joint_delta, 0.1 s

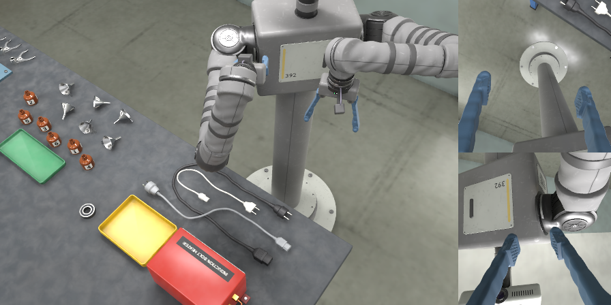R joints 69 15 -10 111 -89 163 -95, 223 -186 461, -82 25 -52, -25 -97 -7, 46. L joints 115 23 -81 117 -101 117 -145, 340 24 315, 0 0 -100, -40 -92 0, 124. Camera 1141 -294 1332, -58 1 -81, 9 99 -5

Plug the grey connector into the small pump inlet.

R521645357552440451283500 L500499500499500501499500
